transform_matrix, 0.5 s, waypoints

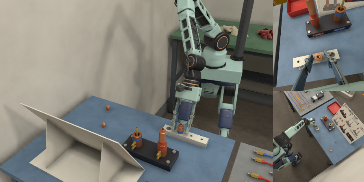R 607 -70 54, 48 -6 -88, -13 -99 0, 45. Camera 1476 60 772, -80 -30 -53, -34 94 -3
matrix: 0.868 -0.129 0.479 0.607 -0.115 -0.992 -0.058 -0.070 0.483 -0.004 -0.876 0.054; gripper: 0.045

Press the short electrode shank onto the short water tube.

matrix: 0.872 -0.128 0.472 0.607 -0.114 -0.992 -0.060 -0.070 0.475 -0.002 -0.880 0.054; gripper: 0.000
